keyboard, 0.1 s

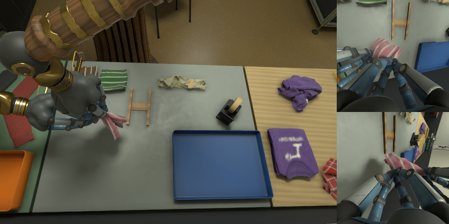R -265 656 227, 84 55 0, 39 -59 -70, 0, tips 0 -7 182, 12 -3 179, 0 11 183, -10 2 181. L -185 568 228, 24 97 -1, 69 -17 70, 1, tips 0 7 182, 11 0 180, -1 -13 180, -9 -2 182. Base. Camera 800, 6 93 37, 100 -7 0

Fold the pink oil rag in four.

R> d3 f1 l2 L> d1 r2 l1 x1
